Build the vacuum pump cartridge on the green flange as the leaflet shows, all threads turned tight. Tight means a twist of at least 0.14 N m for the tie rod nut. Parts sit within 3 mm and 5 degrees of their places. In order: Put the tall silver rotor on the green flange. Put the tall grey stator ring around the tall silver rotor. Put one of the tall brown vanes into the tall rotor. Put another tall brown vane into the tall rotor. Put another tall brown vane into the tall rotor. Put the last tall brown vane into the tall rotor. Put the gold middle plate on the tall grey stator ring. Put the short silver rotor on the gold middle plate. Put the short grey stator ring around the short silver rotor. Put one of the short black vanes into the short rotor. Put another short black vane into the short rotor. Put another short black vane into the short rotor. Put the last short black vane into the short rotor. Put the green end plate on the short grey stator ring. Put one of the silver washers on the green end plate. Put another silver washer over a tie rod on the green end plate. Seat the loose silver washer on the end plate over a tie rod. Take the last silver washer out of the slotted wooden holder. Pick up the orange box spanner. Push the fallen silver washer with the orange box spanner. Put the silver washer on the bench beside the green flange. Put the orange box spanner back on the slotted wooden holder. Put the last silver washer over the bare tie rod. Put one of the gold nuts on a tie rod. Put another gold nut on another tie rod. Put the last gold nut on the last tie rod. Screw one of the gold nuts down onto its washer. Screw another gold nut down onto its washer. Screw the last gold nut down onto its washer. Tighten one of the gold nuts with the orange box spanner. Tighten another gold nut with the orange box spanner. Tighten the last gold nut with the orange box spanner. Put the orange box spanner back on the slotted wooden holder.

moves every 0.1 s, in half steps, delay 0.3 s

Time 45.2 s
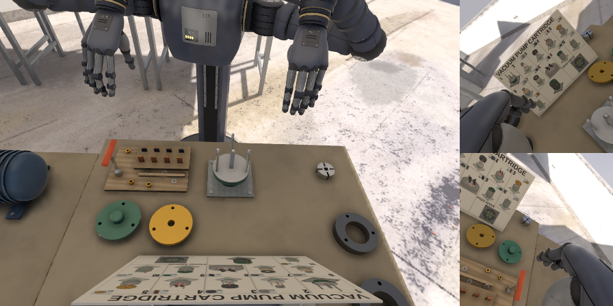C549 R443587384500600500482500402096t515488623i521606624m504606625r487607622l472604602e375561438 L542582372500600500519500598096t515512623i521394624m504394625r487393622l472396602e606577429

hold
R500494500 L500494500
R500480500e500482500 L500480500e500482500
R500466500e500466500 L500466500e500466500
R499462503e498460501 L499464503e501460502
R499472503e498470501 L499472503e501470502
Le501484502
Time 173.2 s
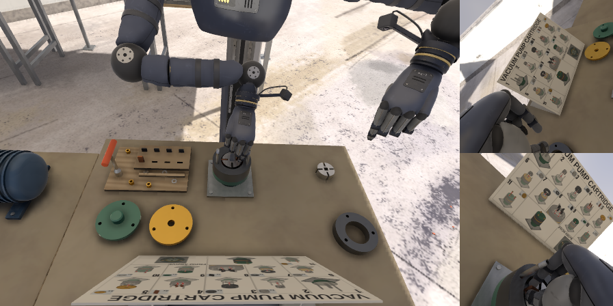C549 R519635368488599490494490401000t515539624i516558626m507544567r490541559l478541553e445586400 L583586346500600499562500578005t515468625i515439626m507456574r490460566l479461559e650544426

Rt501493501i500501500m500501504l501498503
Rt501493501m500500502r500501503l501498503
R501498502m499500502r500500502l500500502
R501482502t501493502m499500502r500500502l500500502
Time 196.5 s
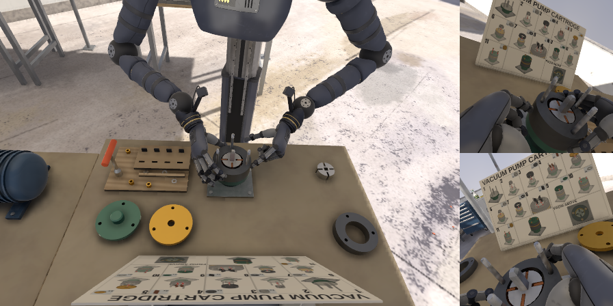C549 R510641368584551480476501403096t493489618i521604622m502603623r487624610l471620590e418610457 L527642379413547490488500599063t515506624i514399625m507456574r490460566l479461559e629594450

R507478503 L493486504i504505501
hold
Li505506501
R508484504
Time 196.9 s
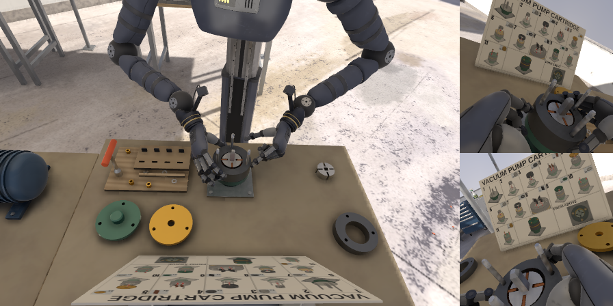C549 R510640368583551479475501403096t492490617i521604622m502603623r487624610l471620590e418610457 L527641379413548490488500599063t515506624i514399625m507456574r490460566l479461559e630593448

hold
hold
Li504507502
Rt505512504i501491502m501492501 L496496505t500502500i504505502
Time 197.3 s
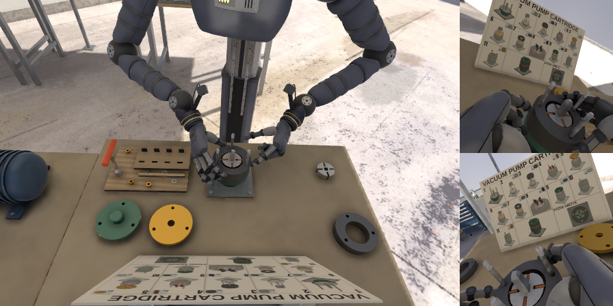C549 R510640368583551479475501403096t491490617i521604622m502603623r487624610l471620590e418610457 L527640379413548490488500599063t515506624i515399625m507456574r490460566l479461559e630593448

R507490503t502504502i500497501m500497501 L506496505t500507499i505500501
R507494503t500499500i500501500m500501500r500501499l500501499 L518498502i504499501e504492517
R507500503t501498499i500503498m500502499r500503498l499502498 L528500498i502498500e505490521
R504504502t500497499i499504498m501503500r500504497l499503496 L531504489500504500500i498497499e507490510
R491504504t502495499i499504497m501503500r500505496l499504496 L521504471502514499500i497497498e517486464
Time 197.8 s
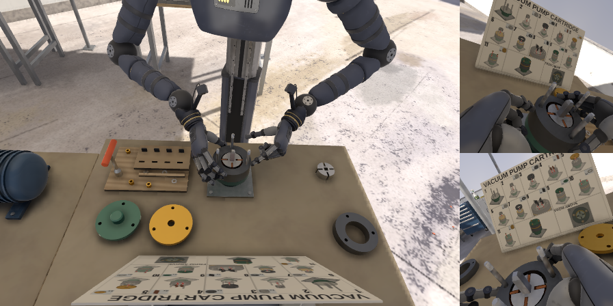C549 R510639368584550479476500403096t490489617i521606621m501605623r487625610l471620589e418610457 L530640379412547490489500599070t515512623i519398625m507456574r490460566l479461559e631592450

R477502506t508486496i499517489m502513494r500504496l499504495 L509504456501522497500i497497499e524482418
R465502505500498500500t514486497i500520487m502516491 L502506446499526496500i498498499
R457502505500496500500t515490498i500514493m501514492 L498506448499526496500
R450506505500492500500t514495498i500503500m501506496r500499500l500499501 L498502458501520497500
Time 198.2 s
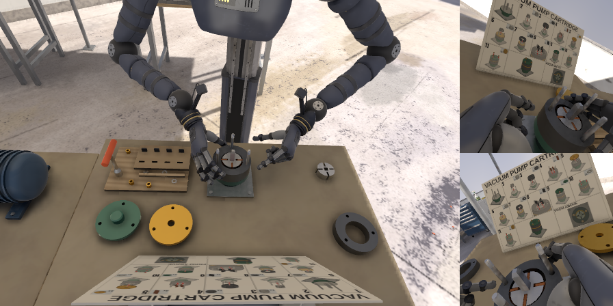C549 R508640369584550479476500403096t493482616i521613617m502611621r487630606l470624585e417609459 L533641374412548499498500600072t515513623i516395624m507456574r490460566l479461559e634589443

R446508505500490500500t509497498i500496504r500497503l501497503 L500502471501514497500
R450508505500490500500t506498499i500495504r500495504l501496505 L502500484499508498500
R463506503502492499500m500500501r500494505
R481504501t502500500l501497503
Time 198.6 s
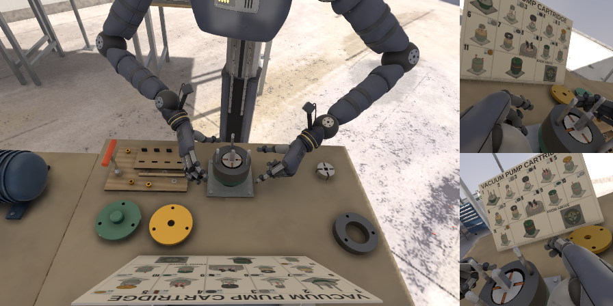C549 R498641370585550483481500402096t511471613i521625611m504624614r487630605l470623585e407602458 L533642365414550512514500599072t515513623i515395624m507456574r490460566l479461559e635586427

Rl501498502
hold
R500498500i500501500 L500500500
hold
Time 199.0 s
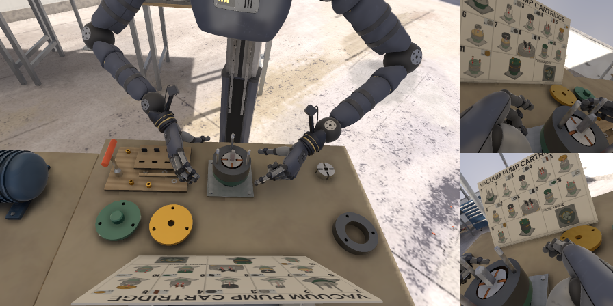C549 R493642370586550487484501401096t515470613i521622613m504624614r487624610l471620590e402598457 L533642364414550513515500599072t515513623i515395624m507456574r490460566l479461559e635585426

Ri501500500
Rt500503502i501496503m500498501r500495503
Rt501508506i502490507m501493505r500465507l500488509
Rt500513508i502487509m502487508r501428488l505447515
Rt501514508i502491506m502485509r502428459l508424490
Rt502510505i501491505r503457452l506438461
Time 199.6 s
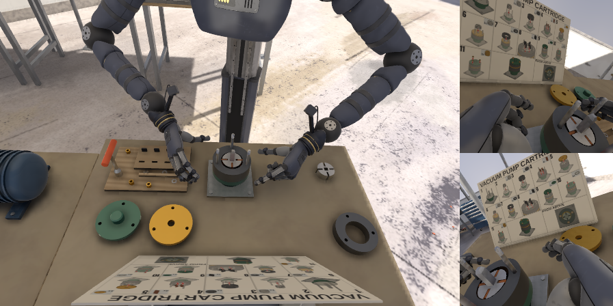C549 R493642370586550487484500401096t515472614i521621615m504623615r487620612l471619590e402598457 L533642364414550513515500599072t515513623i515395624m507456574r490460566l479461559e635586426

Rr501488472l504473459
Rt499502501r501499492l501496478
Rr500500498
Rr500500498l500501497
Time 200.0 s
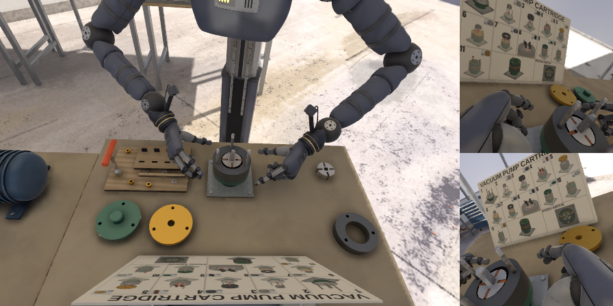C549 R493642370586550487484500401096t517487623i524608623m506607625r490541573l479539573e402598457 L533642364414550513515500599072t515513623i515395624m507456574r490460566l479461559e635586426

Rr500500498l500500498 Li501500500m500500502
Rr500500498l500500499 Li503500500m499498515
Rr500500498 Li506499500m498485536
Li507499501m499453546
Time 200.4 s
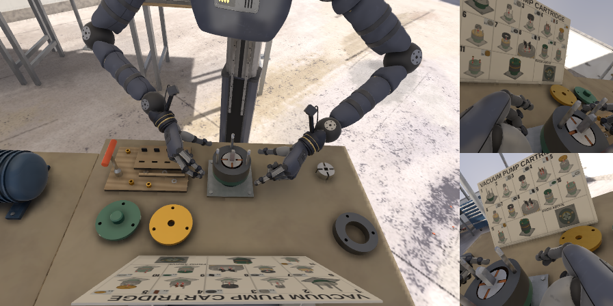C549 R493642370586550487484500401096t515488623i524606624m506606625r490540568l478539560e402598457 L533642364414550513515500599072t515513623i516395624m507456575r490460566l479461559e635586426

Lm501442533
Lm502459513
Lm501478500
Lm500492499
